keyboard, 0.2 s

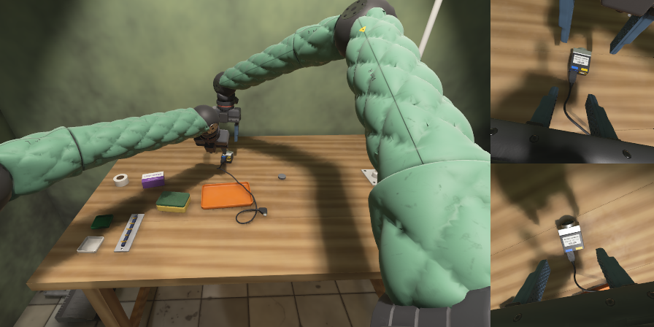R -75 452 888, -2 100 -8, 99 0 -15, 70. L -102 457 794, 9 82 56, 99 0 -16, 42. Camera 1320, 0 54 84, 100 0 0

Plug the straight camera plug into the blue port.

esc
